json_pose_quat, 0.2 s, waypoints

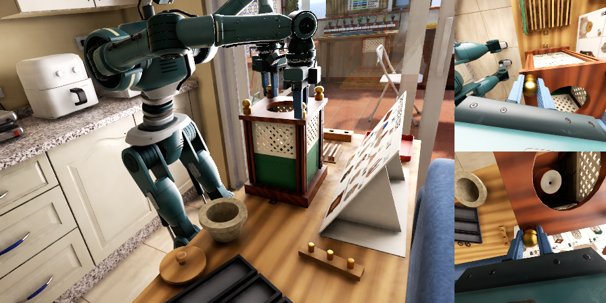R 583 -87 281, -1 0 -100, 3 100 0, 26. L 425 75 282, 0 0 -100, 94 -35 0, 26. Base. Camera 826 -792 536, -52 74 -43, 85 52 -12
{"right": {"position": [0.583, -0.087, 0.281], "rotation": [0.004, -0.014, -1.000, 0.002], "gripper": 0.026}, "left": {"position": [0.425, 0.075, 0.282], "rotation": [0.000, 0.823, 0.568, -0.003], "gripper": 0.026}, "base": [0.000, 0.000, 0.000]}

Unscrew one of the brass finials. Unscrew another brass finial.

{"right": {"position": [0.582, -0.086, 0.282], "rotation": [0.001, 0.237, -0.971, -0.003], "gripper": 0.000}, "left": {"position": [0.425, 0.075, 0.281], "rotation": [-0.003, 0.654, 0.756, -0.001], "gripper": 0.000}}
